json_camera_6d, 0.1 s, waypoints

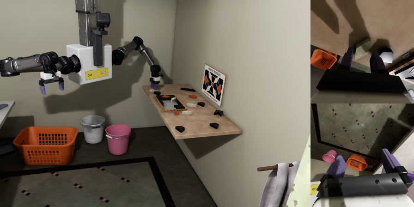R -573 -76 1402, -6 92 39, -69 24 -69, 94. L -9 -156 2362, -6 92 38, 59 34 -73, 46. Base. Camera 1636, 6 -92 -39
{"right": {"position": [-0.573, -0.076, 1.402], "rotation": [0.725, 0.306, -0.617, -0.686, 0.243, -0.686], "gripper": 0.094}, "left": {"position": [-0.009, -0.156, 2.362], "rotation": [0.806, -0.182, 0.563, 0.589, 0.345, -0.731], "gripper": 0.046}, "base": [0.000, 0.000, 0.000]}

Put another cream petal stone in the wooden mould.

{"right": {"position": [-0.573, -0.076, 1.402], "rotation": [0.725, 0.306, -0.617, -0.686, 0.243, -0.686], "gripper": 0.094}, "left": {"position": [-0.009, -0.154, 2.363], "rotation": [0.806, -0.182, 0.564, 0.589, 0.346, -0.731], "gripper": 0.046}, "base": [0.000, 0.000, 0.000]}
